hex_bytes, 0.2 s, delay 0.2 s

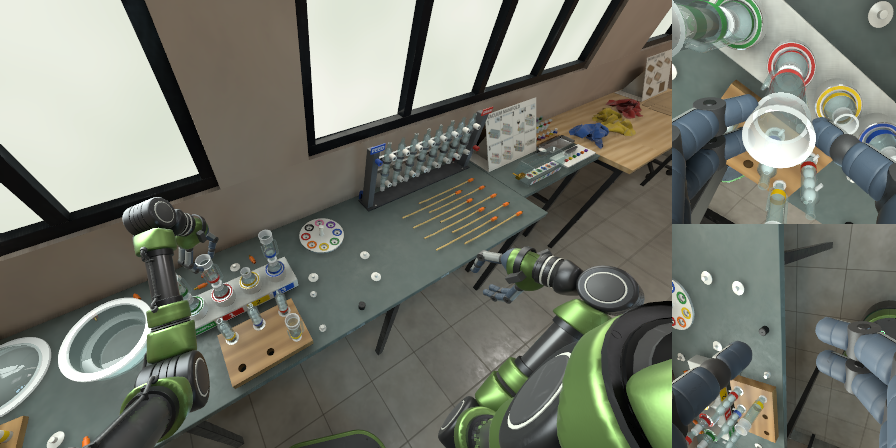R 358 583 353, -24 91 34, 52 41 -75, 41, tips 0 -29 145, 12 28 147, -12 28 147. L -384 663 464, -5 100 -7, 44 9 89, 31, tips 0 24 144, 12 -24 146, -12 -25 146. Base. Camera 1692, 0 74 68, 100 0 0

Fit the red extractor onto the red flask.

800800800800800800AD38008008008008008008008008008137F772E7F381F7F9DF4800800800800800800800800800800800800
